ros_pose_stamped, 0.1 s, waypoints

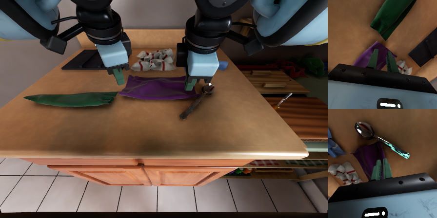R 495 -71 970, 27 0 -96, -96 2 -27, 7. L 523 135 979, 28 16 -95, 82 47 32, 24. Base. Head 0 49. Camera 235 0 1159, 66 0 -75, 0 -100 0
right_pose: {position: {x: 0.4954, y: -0.0711, z: 0.9702}, orientation: {x: -0.694, y: 0.707, z: -0.096, w: 0.095}}
right_gripper: {position: 0.0065}
left_pose: {position: {x: 0.5226, y: 0.1353, z: 0.9785}, orientation: {x: 0.497, y: 0.853, z: 0.139, w: 0.081}}
left_gripper: {position: 0.0239}
base: {forward: 0.0000, left: 0.0000, turn_left: 0.000}
head: {pan: 0.001, tilt: 0.848}

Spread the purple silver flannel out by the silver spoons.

right_pose: {position: {x: 0.4914, y: -0.0671, z: 0.9662}, orientation: {x: -0.696, y: 0.708, z: -0.089, w: 0.087}}
right_gripper: {position: 0.0082}
left_pose: {position: {x: 0.5326, y: 0.1333, z: 0.9785}, orientation: {x: 0.432, y: 0.890, z: 0.125, w: 0.072}}
left_gripper: {position: 0.0269}
head: {pan: 0.003, tilt: 0.848}
